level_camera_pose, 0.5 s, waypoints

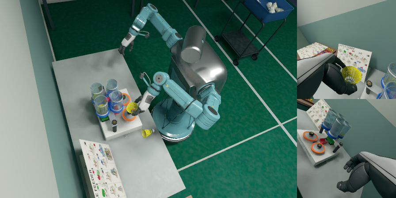R -13 1028 993, 0 100 1, -77 1 -64, 42, tips 15 18 125, 21 76 125, 4 75 125. L 51 942 507, -48 87 9, 11 -4 99, 33, tips 15 -14 125, 15 -79 125, 6 -45 63. Base. Camera 1330, 11 85 52, 99 -13 0
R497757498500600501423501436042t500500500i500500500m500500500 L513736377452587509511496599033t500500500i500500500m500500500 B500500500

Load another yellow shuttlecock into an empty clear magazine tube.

R497757498500600501422501437042i500501500m500499499 L494720395432571519527499596019t500493499i501508499
